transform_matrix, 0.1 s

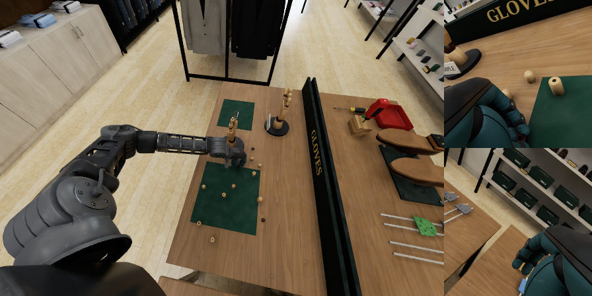R 422 -458 1123, 0 1 -100, 76 -65 0, 56, tips 15 11 124, 24 82 125, 6 82 125, -10 41 66. L 514 329 756, -4 -9 -99, -99 13 3, 6, tips 15 -36 124, 24 -57 126, 6 -58 125, -10 -40 64. Base. Head 53 56. Camera 203 57 1521, 34 45 -83, 80 -60 0
right matrix: 0.651 0.759 0.004 0.422 0.759 -0.651 0.011 -0.458 0.011 -0.005 -1.000 1.123; gripper: 0.056; thumb: 0.015 0.011 0.124; index: 0.024 0.082 0.125; middle: 0.006 0.082 0.125; ring: -0.010 0.041 0.066
left matrix: -0.127 -0.991 -0.039 0.514 -0.987 0.131 -0.095 0.329 0.099 0.026 -0.995 0.756; gripper: 0.006; thumb: 0.015 -0.036 0.124; index: 0.024 -0.057 0.126; middle: 0.006 -0.058 0.125; ring: -0.010 -0.040 0.064
base: 0.000 0.000 0.000
head: 0.926 0.979

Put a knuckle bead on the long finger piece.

right matrix: 0.651 0.759 0.003 0.422 0.759 -0.651 0.011 -0.458 0.011 -0.005 -1.000 1.123
left matrix: -0.127 -0.991 -0.042 0.512 -0.987 0.131 -0.093 0.329 0.097 0.030 -0.995 0.755; gripper: 0.000; thumb: 0.017 -0.050 0.119; index: 0.022 -0.050 0.123; middle: 0.005 -0.052 0.122; ring: -0.010 -0.040 0.061
